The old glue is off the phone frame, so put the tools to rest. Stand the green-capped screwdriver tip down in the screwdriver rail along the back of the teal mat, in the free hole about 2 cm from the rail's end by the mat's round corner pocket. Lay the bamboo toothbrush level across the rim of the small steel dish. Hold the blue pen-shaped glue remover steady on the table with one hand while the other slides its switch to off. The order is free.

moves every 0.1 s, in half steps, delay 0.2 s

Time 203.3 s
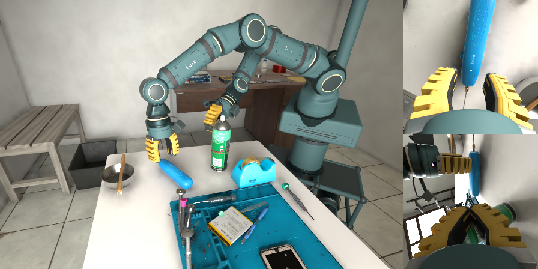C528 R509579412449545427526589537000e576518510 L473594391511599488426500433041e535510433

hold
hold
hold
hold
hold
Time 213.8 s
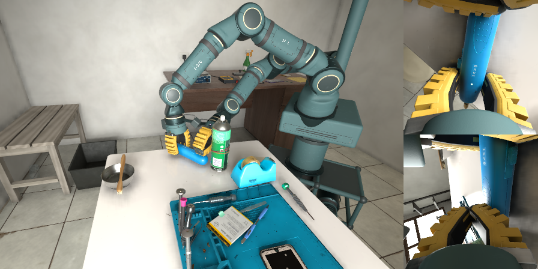C528 R501594400448544427526590536000e578542494 L483603416513599489439500421034e536502448

L514504488
L517504486
L515504484
R498522501502498499500 L511504488500500497507
hold
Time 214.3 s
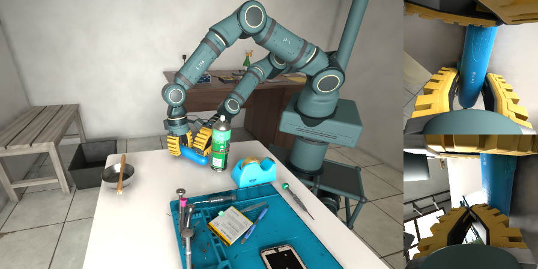C528 R501594399448544427526590536000e578542494 L485603414513599489439500421034e536501447

hold
hold
hold
hold
hold
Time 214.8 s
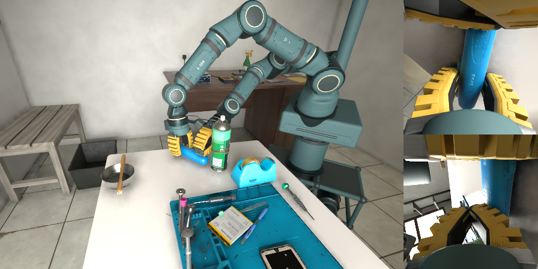C528 R501594399448544427526590536000e578542494 L485603414513599490439500421034e536501447

hold
R502492506 L503502495
R509462513500500500500 L497502497500500500500
R518438527 L485502492500504500500
R531434542 L477502480500506500500
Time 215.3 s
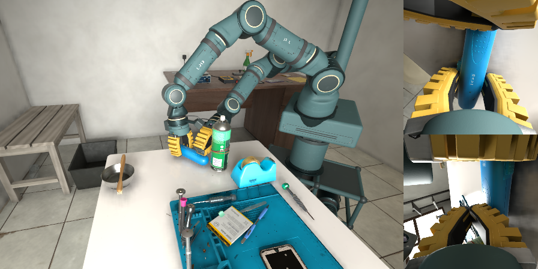C528 R502591401448545427526589536000e577537496 L485603414514599490439500421034e536501447

R533442550 L473502463500508500500
R534448548 L472502450500510500500
R522468531 L477502440500512500500
R508490512 L482502436500512500500
L485502434498512501500
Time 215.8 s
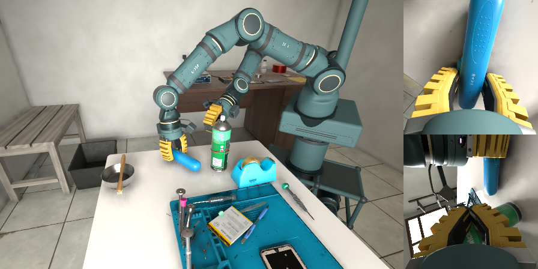C528 R509577411448544427526590536000e576517510 L479604404513598489433501426034e534508441

L486502438498510501500
L489500451500508500500
L493500461500508500510
L496500477500504500506
hold
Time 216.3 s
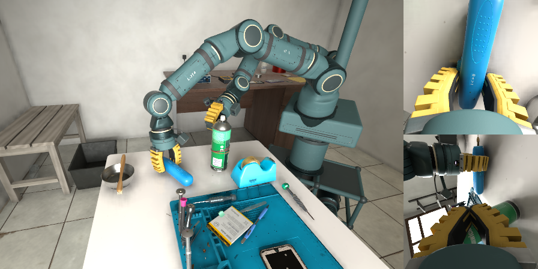C528 R509577412448544427526590536000e576517510 L475604389512598487426500432034e533515432

hold
hold
hold
hold
hold
hold
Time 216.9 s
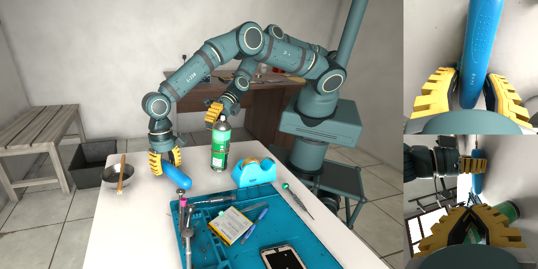C528 R509577412448544427526590536000e576517510 L475604388512598487426500432040e533515431

hold
L501500502
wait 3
R512488516 L497484503
R523476536 L498466504
R534462558e512438553 L507446499501504502500
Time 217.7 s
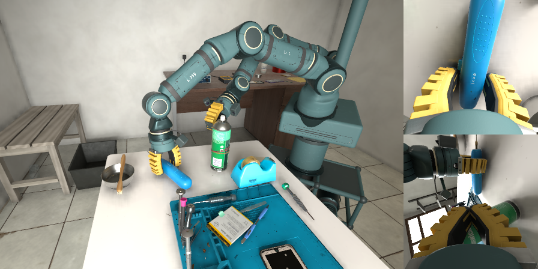C528 R511575414448544427526590536000e576515512 L475602388512598487426500432040e533514432

R541460571503500497540e518430564 L522438489501506502500
R536464583506498495540e521432569 L546440470501508502500
R528472593510498494540e524438570 L568446456504512502500
R516482597515498492540 L580450449505514503500
R510490597515498490537 L583456449505514503484
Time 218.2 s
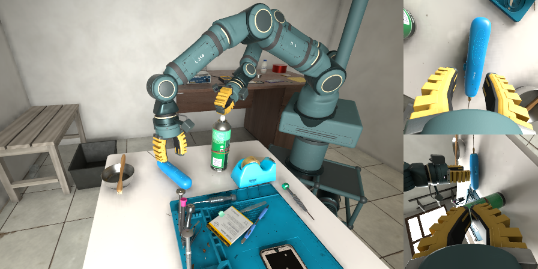C528 R519567432450548428528588540023e581498528 L484588383510599488422500437040e541499429

R506492604516498488500 L588462455504514502500
R504494602518498487500 L592472462504514502500
R503494601519498489500 L599484467504514502500
R503494601518498490500 L603494471505514503500
R503494601518498490500 L602500477505514503500
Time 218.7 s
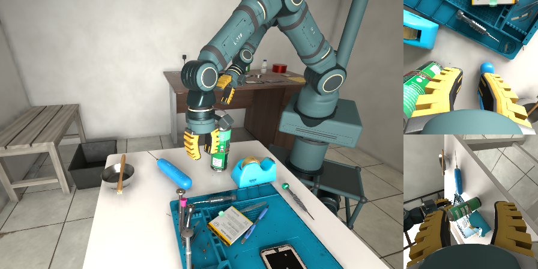C528 R521564459456563436535577553061e589487543 L508579371506599491414501448026e557483422

R504494602518498487500 L605500477504514502500
R506492601516498488500 L603504481504514502500
R505494597518498490500 L601510488504514502500
R503494582516498491500 L603518500506514500500
R502496557510498494500 L600522508507512502500
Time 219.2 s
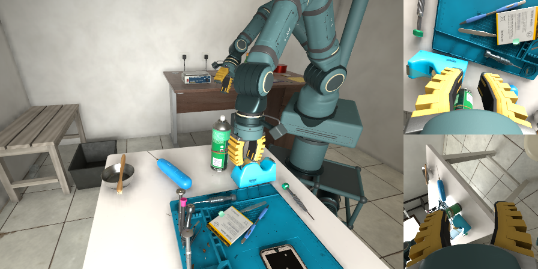C528 R523563486464576446541565564061e598480554 L536580366502600495408500460026e572474417

R499498533 L601528510505514503500
R499500511502500499500 L596532512504514502500
L576550514503510500500
L546566513503506500500
L519566513
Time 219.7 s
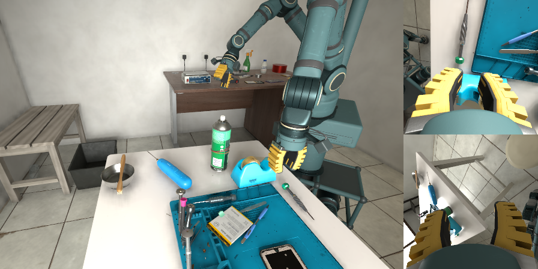C528 R523562494467580450542560567061e600478557 L561589369500600499404500471026e581471413

R500500500 L505552509
L501528504
hold
hold
hold
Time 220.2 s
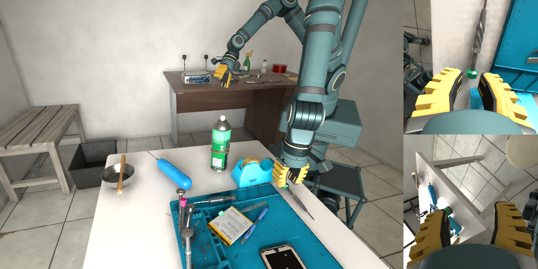C528 R523562494467580450542560567061e600478557 L563600371500600500404500472026e576477408

hold
L496510498
L493520498
L495524497
L499518498
L500508500
hold
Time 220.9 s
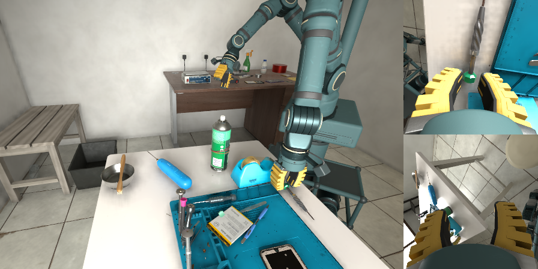C528 R523562494467580450542560567061e600478557 L562604370500600500404500472026e574480406

hold
L500502500500500500484
hold
hold
hold
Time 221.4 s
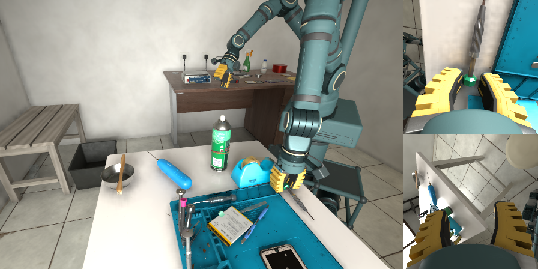C528 R523562494467580450542560567061e600478557 L562604370500600500404500472026e574480406

hold
hold
L503502497500496500500
L509502495500488500500
L515502490499476498500
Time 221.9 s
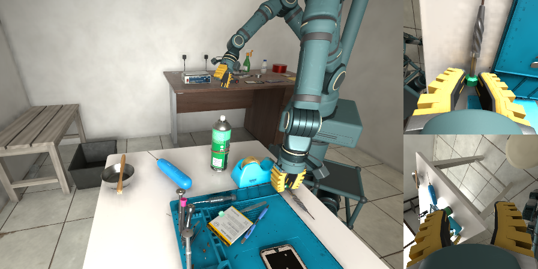C528 R523562494467580450542560567061e600478557 L562604370500600500404500471017e574480406

L521502484497468500500
L521500476497464500500
L519500464499462498500
L516500457499462498500
L513500454499462498500
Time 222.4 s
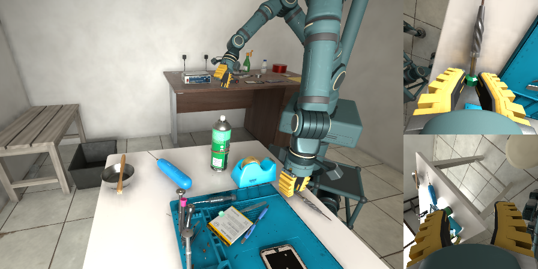C528 R523562494467580450542560567061e600478557 L567604365501600498416500445017e574481405

L515500450497462497500
L517500443497462497500e493520482
L515500447497468497500
L516500457499478498500
L512500474497486500511
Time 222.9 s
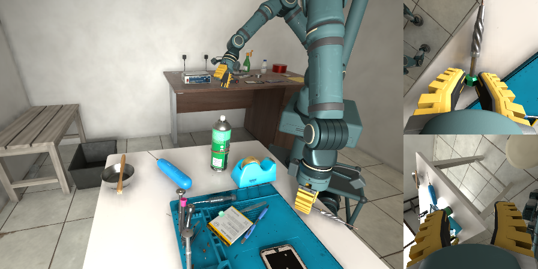C528 R523562494467580450542560567061e600478557 L571604351504600498439500421017e571486401

L505500488
hold
hold
hold
hold
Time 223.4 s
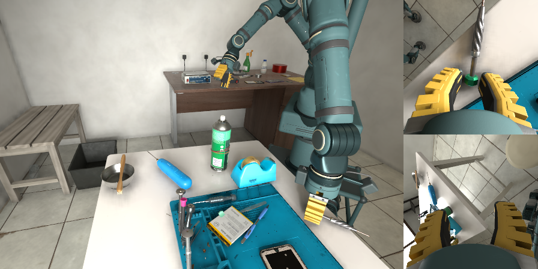C528 R523562494467580450542560567061e600478557 L572604347504600497444499417027e571488399

hold
hold
L503500500492500485500
L503500497485500473500
L500500497480500467500
L505500496480500467500
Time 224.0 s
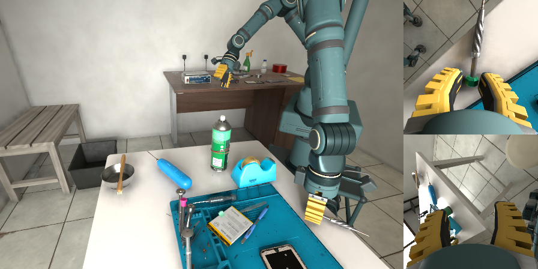C528 R523562494467580450542560567061e600478557 L573604347513599491444500417027e566489403

L505500496480500467500
L503500497479500470500
L499498498486500481500
hold
hold
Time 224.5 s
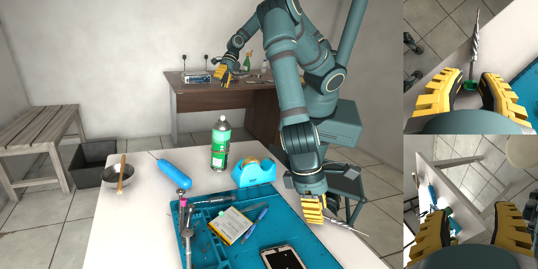C528 R523562494467580450542560567061e600478557 L573604347537589475444500417027e548498416

L503502500500500500473
hold
L500500500
R500500500
hold
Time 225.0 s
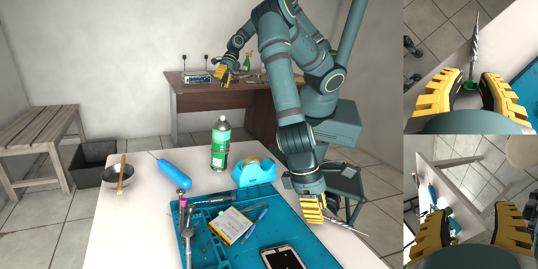C528 R523562494467580450542560567061e600478557 L573604346538589475444500417018e548499416

hold
L500500500
L503488503
L504468507
L506446516
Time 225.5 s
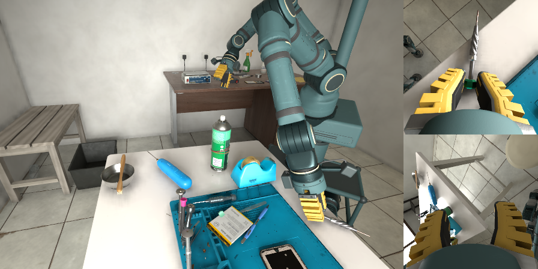C528 R523562494467580450542560567061e600478557 L573603347538589475444500417015e548498417

L507436520
L505456514502500499500
L502486506
L502500499
hold
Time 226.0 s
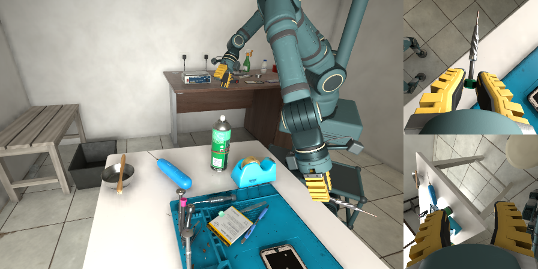C528 R523562494467580450542560567061e600478557 L575592350538589475444500417015e551489422

hold
hold
L497476500502502499500
L493454501503504497500
L484456500508512491500
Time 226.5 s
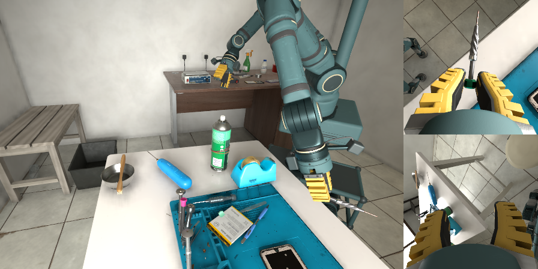C528 R523562494467580450542560567061e600478557 L575590350538589475444501417015e552488423

L476474497513522481500
L466488495516526478500
L468492496516526478500
L470494497516526478500
L469494498516526478500
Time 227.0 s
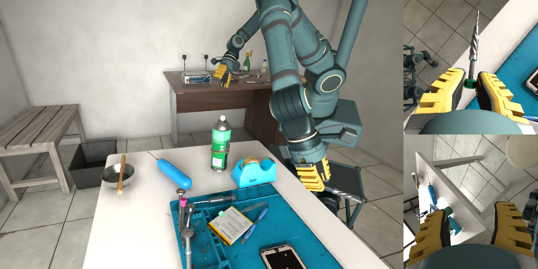C528 R523562494467580450542560567061e600478557 L568583349547585477431519430015e550488426

L469494498516526478500
L469494498516526478500
L469494498517526480500
L469496498517526480500
L470496497516526478500
